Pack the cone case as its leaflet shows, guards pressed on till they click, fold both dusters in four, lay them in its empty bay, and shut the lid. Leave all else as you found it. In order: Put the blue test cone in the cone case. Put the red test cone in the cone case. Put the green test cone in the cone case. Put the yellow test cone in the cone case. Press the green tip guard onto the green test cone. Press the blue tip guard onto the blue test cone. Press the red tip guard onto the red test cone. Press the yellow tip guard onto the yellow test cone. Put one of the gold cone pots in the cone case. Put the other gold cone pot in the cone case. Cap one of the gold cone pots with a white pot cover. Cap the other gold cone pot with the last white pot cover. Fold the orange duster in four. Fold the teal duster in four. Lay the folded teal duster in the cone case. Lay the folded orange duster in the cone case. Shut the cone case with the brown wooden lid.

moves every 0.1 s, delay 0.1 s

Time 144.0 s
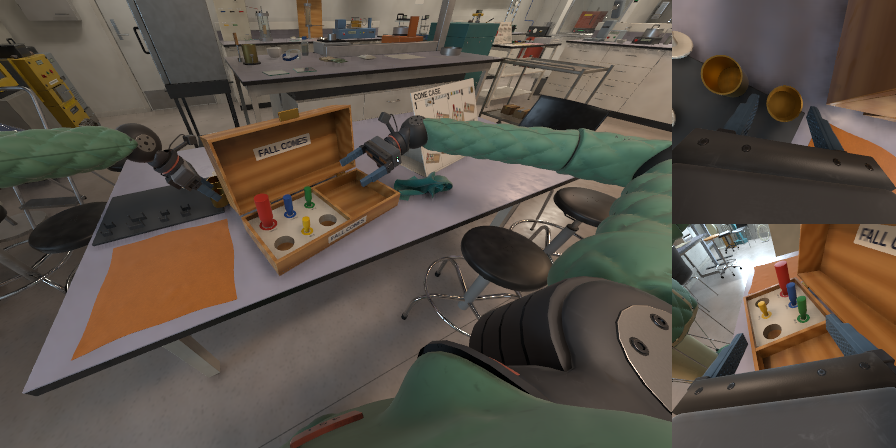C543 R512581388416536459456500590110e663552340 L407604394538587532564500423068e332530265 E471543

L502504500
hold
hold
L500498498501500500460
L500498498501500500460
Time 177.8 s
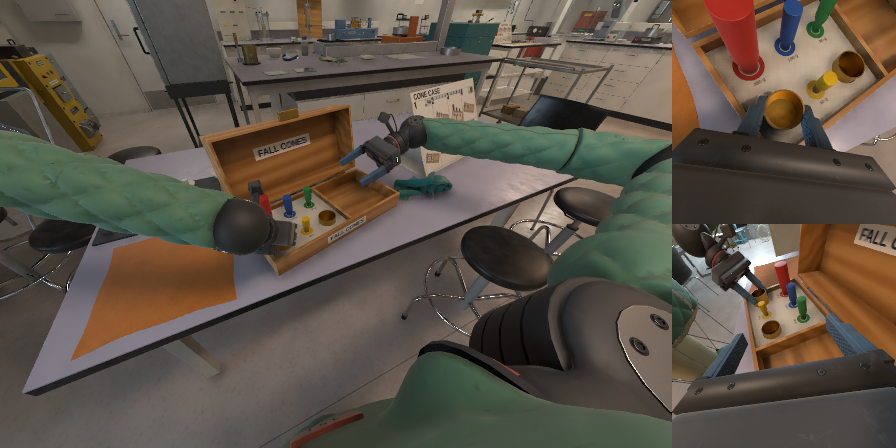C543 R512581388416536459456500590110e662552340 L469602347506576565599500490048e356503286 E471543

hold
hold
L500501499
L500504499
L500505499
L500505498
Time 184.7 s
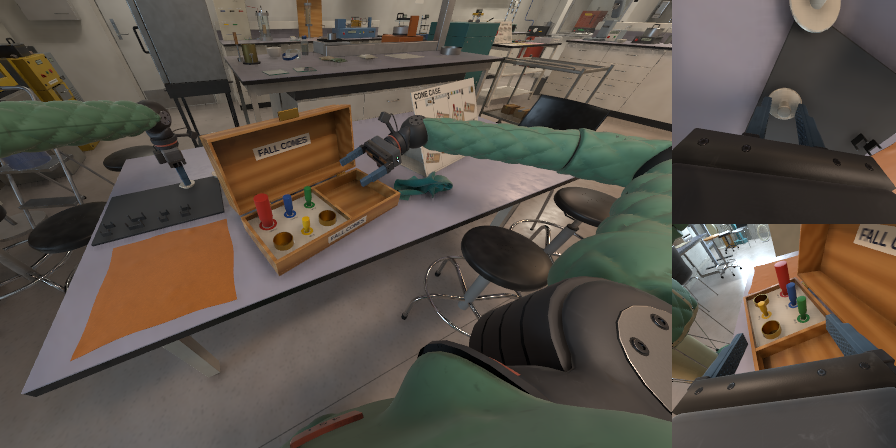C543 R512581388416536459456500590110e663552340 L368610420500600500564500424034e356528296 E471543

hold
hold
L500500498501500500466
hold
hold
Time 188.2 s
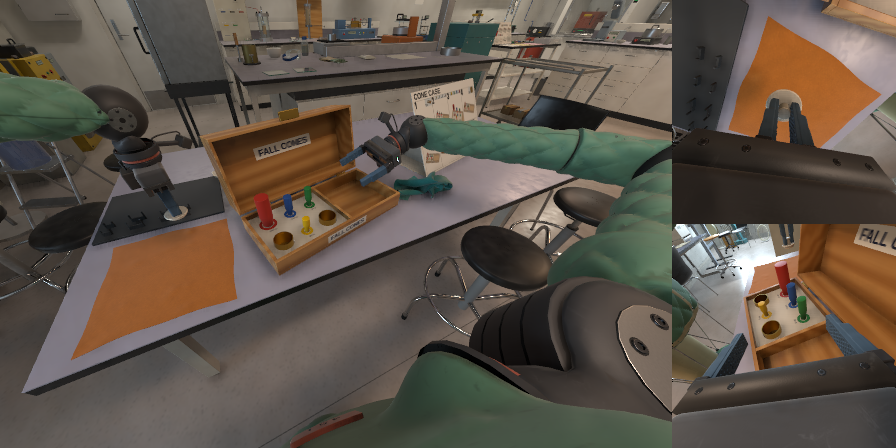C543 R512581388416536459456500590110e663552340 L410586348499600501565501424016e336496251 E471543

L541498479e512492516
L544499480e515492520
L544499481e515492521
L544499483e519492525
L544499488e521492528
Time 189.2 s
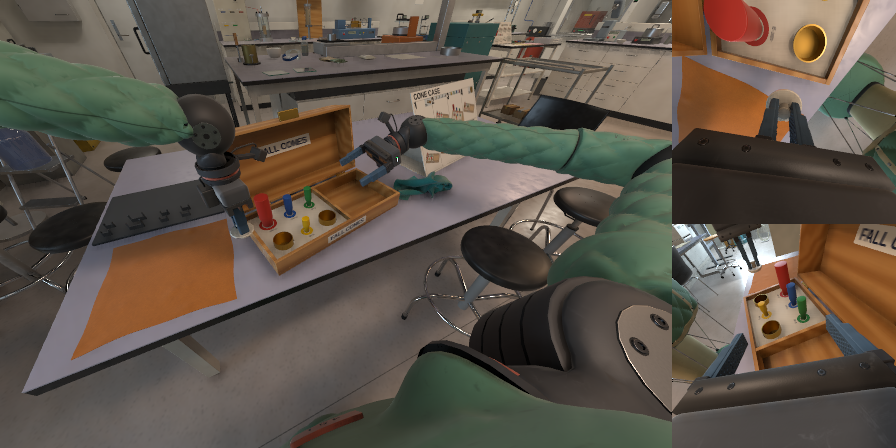C543 R512581388416536459456500590110e662552340 L455586339499600500564501424016e358486276 E471543

L541499520e535502538
L540499521e534504536
L540500522e536505536
L539501523e536507534
L538501525e536509533
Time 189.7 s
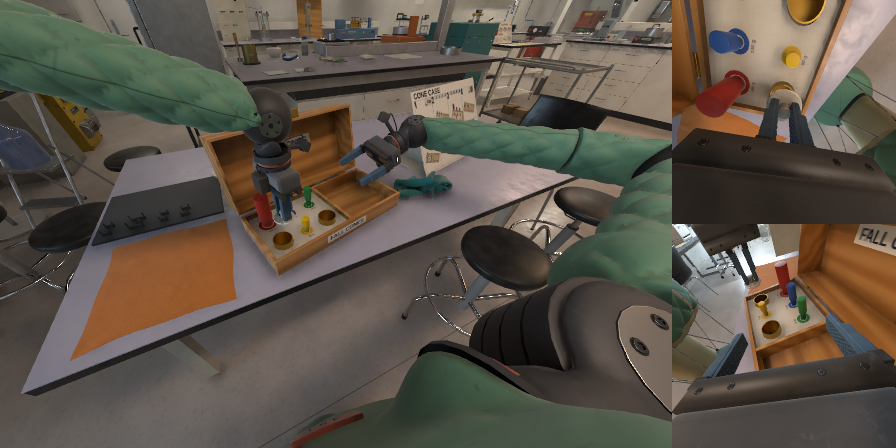C543 R511581388416536459456500590110e662552340 L476587350499600500564500424016e376485293 E471543

L536503528e536512533
L533506529e535514531
L530512529e533518530
L526518525e530520528
L515522515e520520522
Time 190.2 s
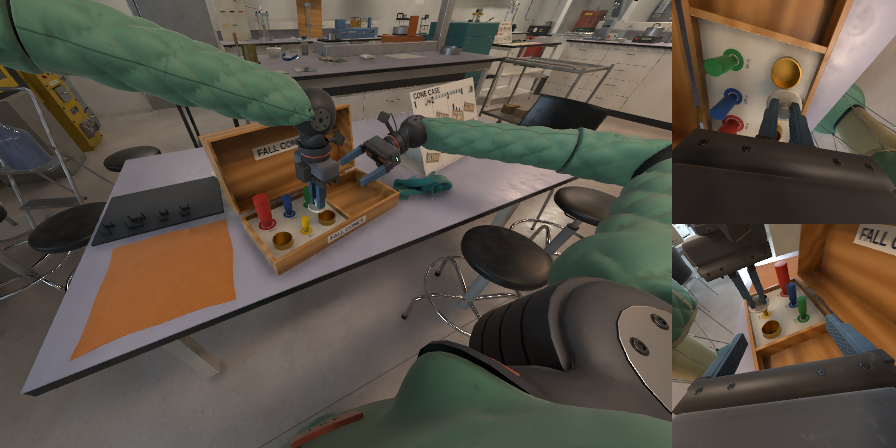C543 R511581388416536459456500590110e662552340 L493591365499600499565500424016e392491307 E471543

L505523505e510518515
L499515499e503513508
Le503507505
hold
hold
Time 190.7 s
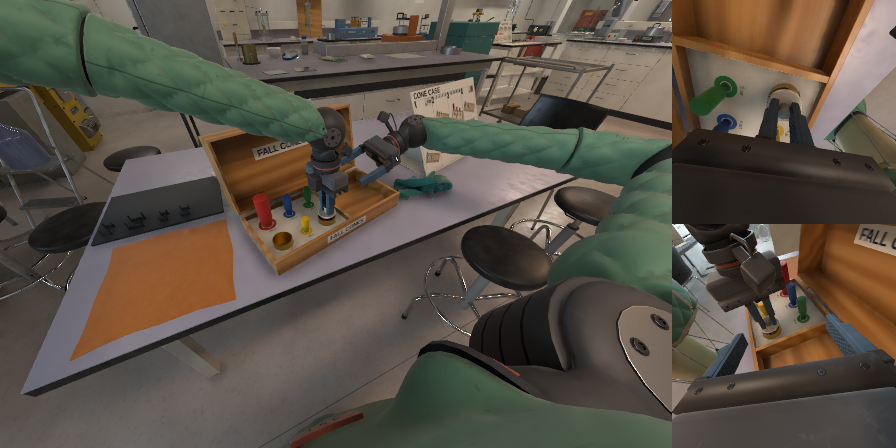C543 R511581388416536459456500590110e662552340 L496599368499600500564501424016e395494310 E471543

L499499498
L498499498
L498500498
L498501499
L499502499
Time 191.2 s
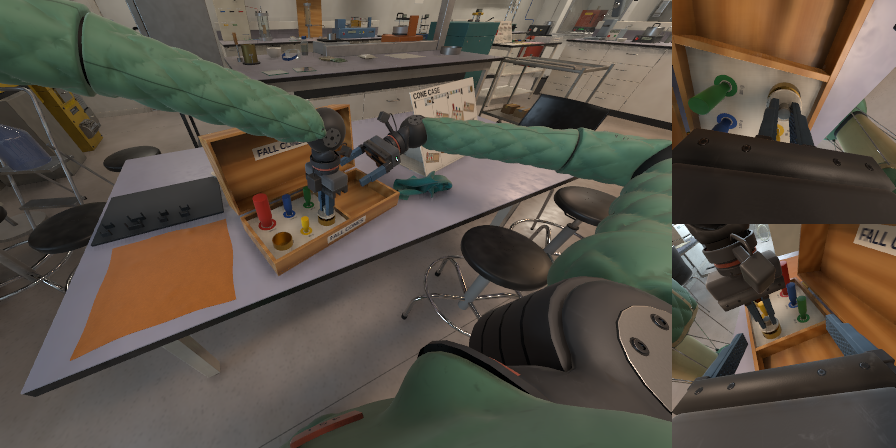C543 R511581388416536459456500590110e662552340 L495600367499600500564501424016e394495310 E471543

L500503499
L500503499
L500502499
L500501499
L500502498
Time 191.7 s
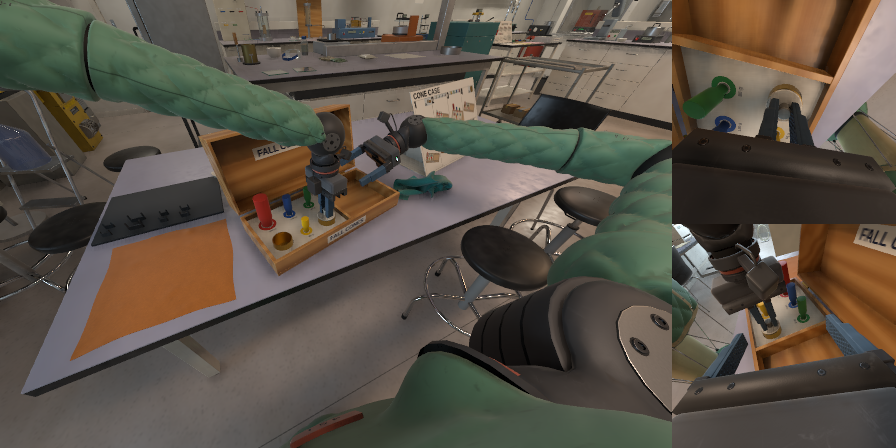C543 R511581388416536459456500590110e662552340 L495601368499600500565501424016e394496310 E471543

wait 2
L500502499
L500503499
L500504499
L500505498
L500506499
L500507499
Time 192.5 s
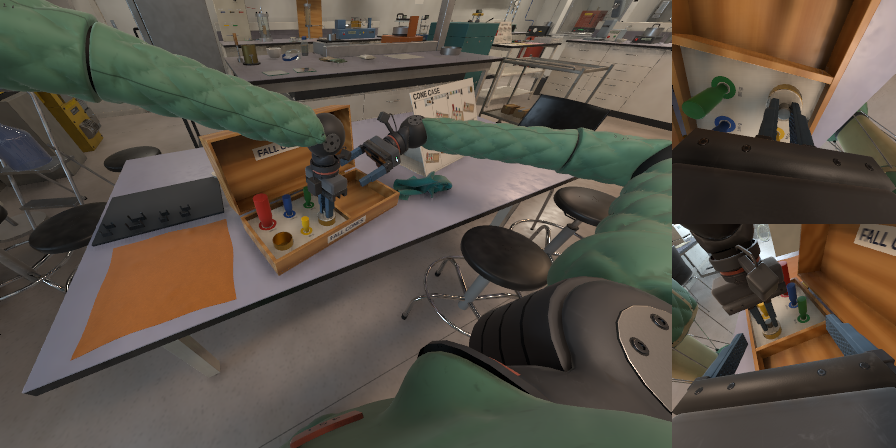C543 R511581388416536459456500590110e662552341 L495602368499600500565501424016e394496311 E471543

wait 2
L500505498
L500503498
L500501498
L500500498
L500498498
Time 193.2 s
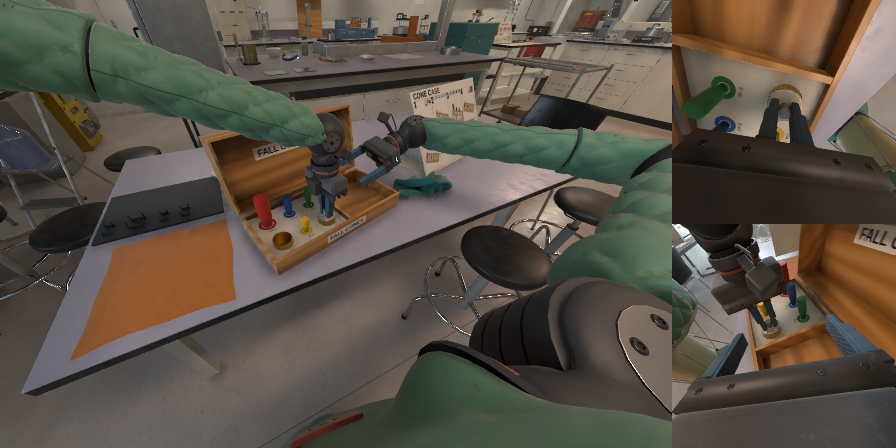C543 R511581388416536459456500590110e662552340 L495601368499600500565501424016e394496311 E471543

L500496498
hold
L499497499
L499498499
hold
hold
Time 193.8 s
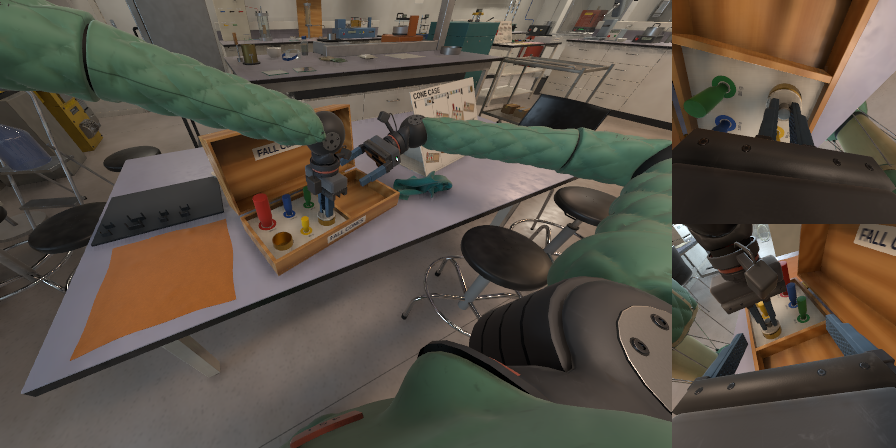C543 R511581388416536459456500590110e662552340 L495601367499600500564501424016e394496310 E471543

L500500499
L500502499
L500503499
L499503499e504505504
L499504498e504504504
L499506499
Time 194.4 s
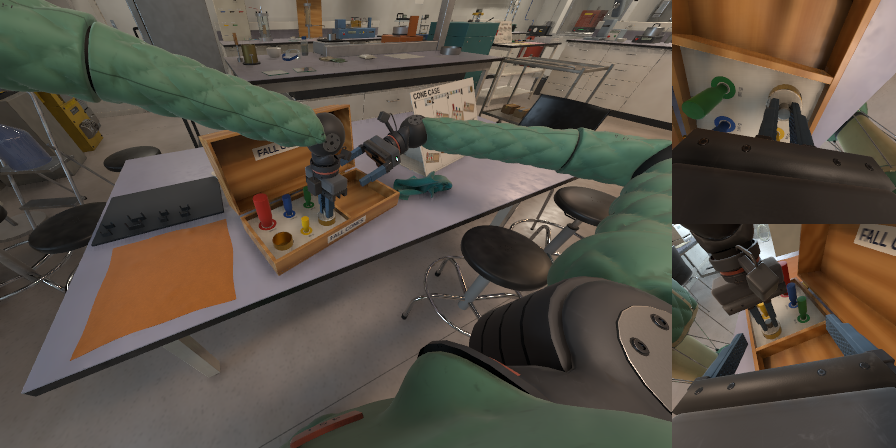C543 R511581388416536459456500590110e662552340 L495602368499600500565501424016e394496311 E471543

L499508499
L499509499
L499511498
L499512498
L499513498
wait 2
L499509498
L499506498
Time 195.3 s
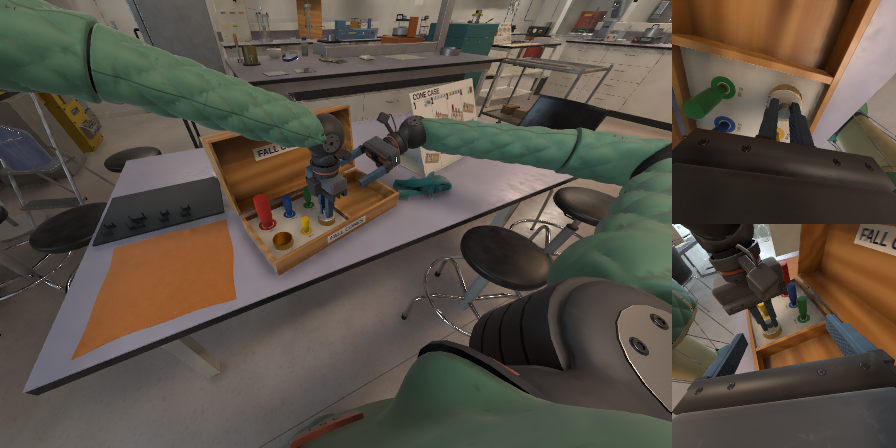C543 R511581389416536459456500590110e662552341 L495602368499600500565501424016e394496312 E471543

L499502498
L499499498500501500510
L499499498500500500503
L500499498500500500522
hold
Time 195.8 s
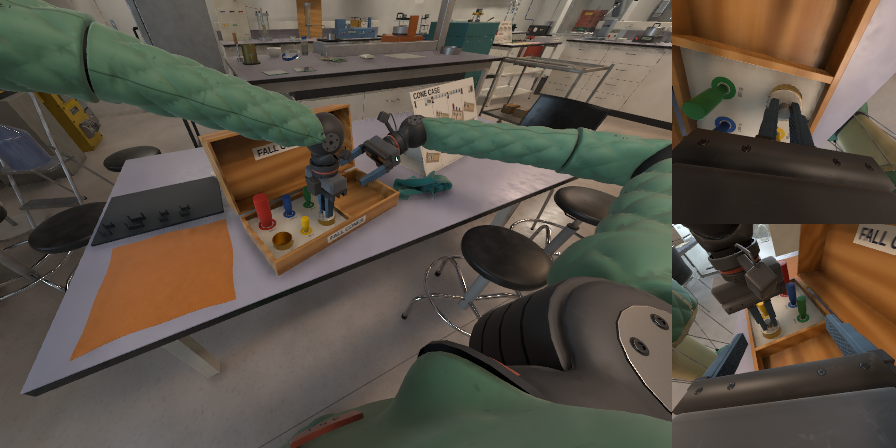C543 R511581388416536459456500590110e662552340 L495601368499600500564500424025e394496310 E471543

hold
hold
L499497499
L499487499
L500476499e502493497
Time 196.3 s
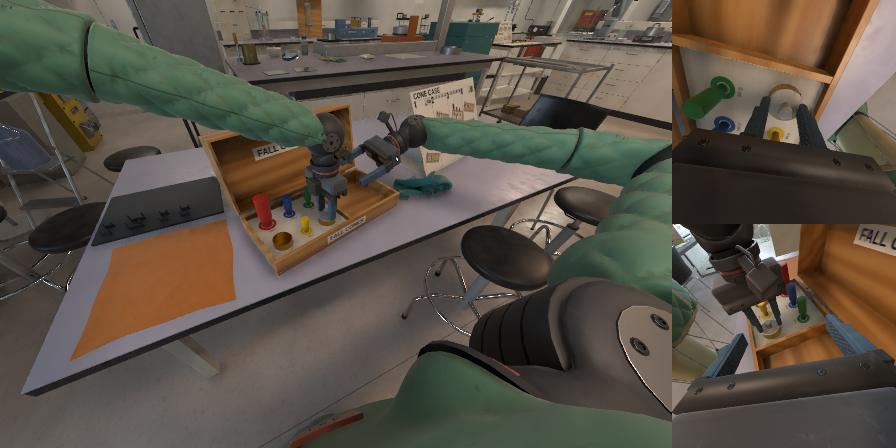C543 R511581388416536459456500590110e662552340 L495601367499600500564500423038e393496310 E471543

L500470499e502489495
L500471499
L500481499
hold
L500499498
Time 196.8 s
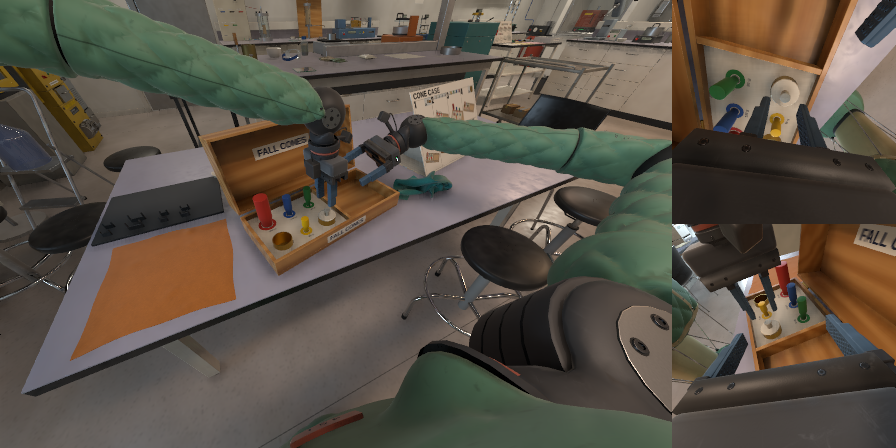C543 R511581388416536459456500590110e662552340 L495589368499600500564501423038e393490307 E471543

hold
hold
hold
L490496491
L480493482e484497490
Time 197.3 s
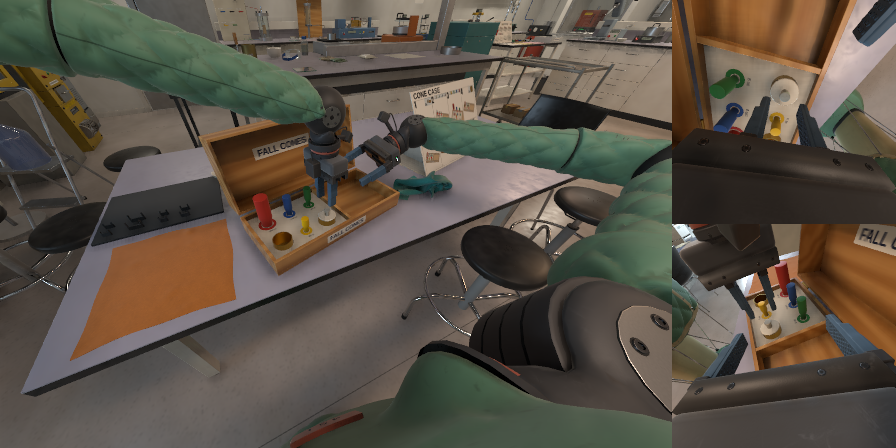C543 R511581388416536459456500590110e662552340 L495589367499600500564500423038e392490306 E471543

L470490473e474494482
L465489468e469493477
L460491467e465496474
L458493468500500500503e463498472
L456496470e463501471
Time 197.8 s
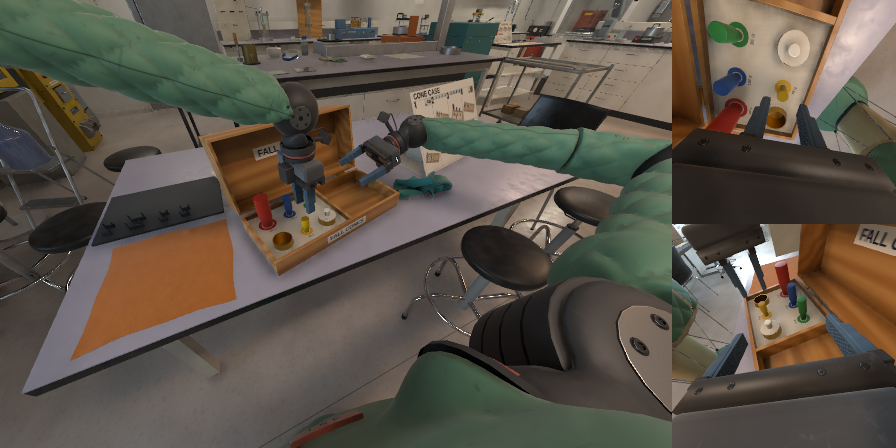C543 R511581388416536459456500590110e662552340 L479586353500600501564501423038e374485292 E471543

L455497472e464503470
L455498473e464504469
L454499473e464506467
L453499476e465508466
L451499481e467510466
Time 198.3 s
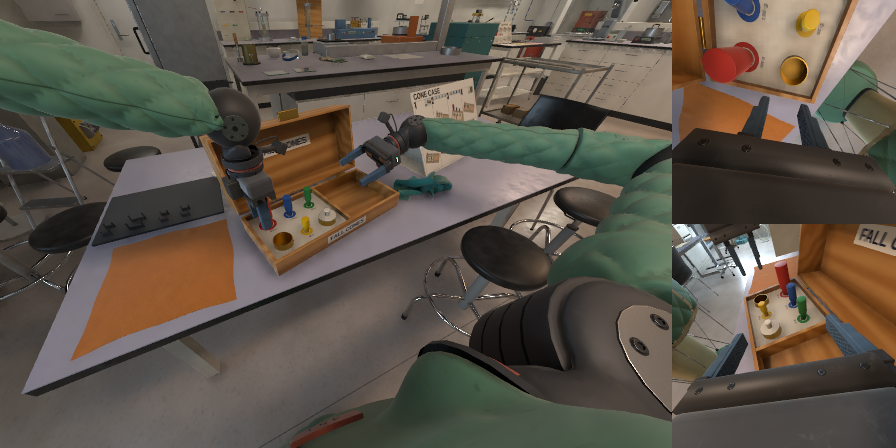C543 R511581388416536459456500590110e662552340 L456585339500600501564501423041e355486272 E471543

L450499490e469512468
L449499499e473514472
L448500508e476516476
L449500514e480516481
L450500517e484516485
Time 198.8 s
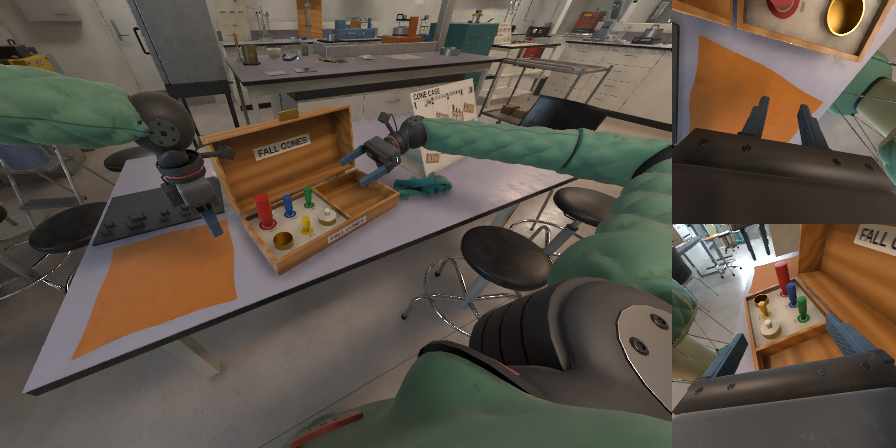C543 R512581388416536459456500590110e663552341 L430585338500600500564500423041e340492256 E471543

L451500518e486515488
L453500521e489514493
L455500525e493514499
L459501531e497513507
L463502535e501512514
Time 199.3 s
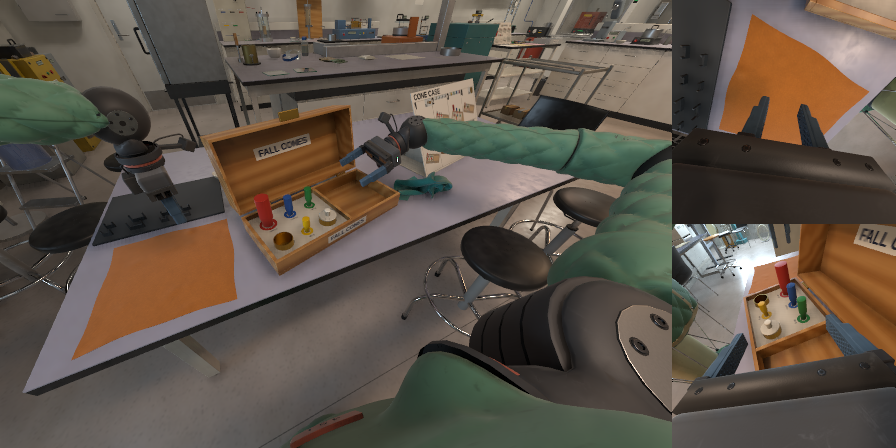C543 R512581388416536459456500590110e663552341 L406586350500600500564500423041e335498250 E471543

L468502540e505512522
L472502542e508512527
L476502544e510513531
L477502546e513512534
L479503546e515514536
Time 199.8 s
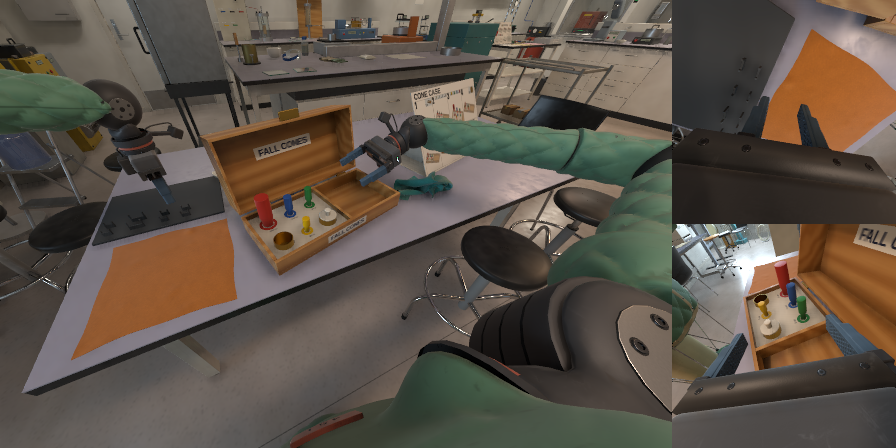C543 R512581388416536459456500590110e663552340 L391588371500600500564500423041e338503261 E471543

L479503547e516515537
L480503547e518516539
L482503548500500501500e521517541
L486504548500500502500e525519544
L491506550500500502500e530520547
